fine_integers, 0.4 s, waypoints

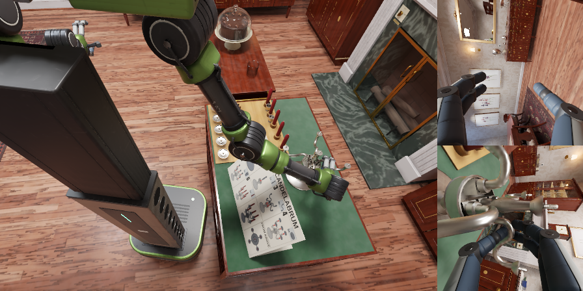R 164 -769 971, 91 -25 -32, 33 -2 95, 4, tips 0 -11 145, 12 10 146, -12 11 147. L 501 325 1233, 95 24 -18, -17 -4 -98, 80, tips 0 49 146, 12 -48 147, -12 -48 147. Base. Camera -347 -345 1817, 53 5 -85, 12 -99 2
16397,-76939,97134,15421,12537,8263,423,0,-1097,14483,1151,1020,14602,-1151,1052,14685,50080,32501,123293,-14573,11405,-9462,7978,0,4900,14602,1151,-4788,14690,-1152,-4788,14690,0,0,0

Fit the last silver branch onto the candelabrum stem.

16358,-76963,96883,15426,12548,8237,982,0,-1462,14511,1151,1339,14616,-1152,1349,14700,50074,32514,123293,-14594,11401,-9471,7995,0,4924,14600,1152,-4789,14646,-1152,-4789,14646,-20,1,-1
